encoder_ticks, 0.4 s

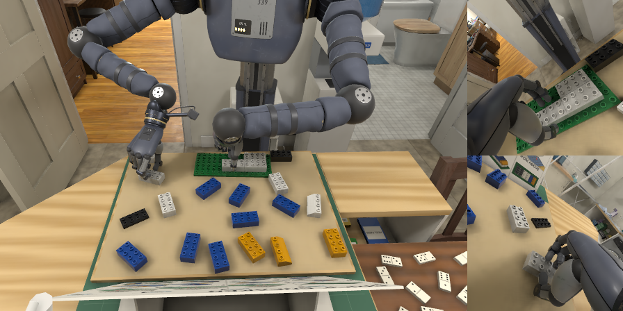R joints 50 56 -88 123 3 -73 93, 479 -212 26, 20 -2 -98, 97 -13 20, 11, tips 17 28 106, 18 64 108, 6 43 73, -10 40 65, -22 39 59. L joints 59 14 -76 83 97 -98 -99, 391 3 48, 0 0 -100, 98 22 0, 40, tips 16 -18 124, 25 -73 125, 8 -73 125, -10 -42 59, -22 -40 54. Torso joints 787. Base. Camera 1032 123 618, -75 -14 -65, -20 98 2
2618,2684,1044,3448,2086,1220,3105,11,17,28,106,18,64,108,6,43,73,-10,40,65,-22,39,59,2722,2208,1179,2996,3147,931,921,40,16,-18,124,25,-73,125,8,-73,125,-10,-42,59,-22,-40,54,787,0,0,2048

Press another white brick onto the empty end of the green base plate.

2618,2654,1038,3509,2083,1152,3089,0,18,39,102,20,53,103,6,43,69,-10,40,61,-21,40,55,2700,2313,1242,3092,3155,1008,1097,39,15,-19,124,24,-74,125,8,-73,125,-10,-40,64,-21,-39,59,787,0,0,2048
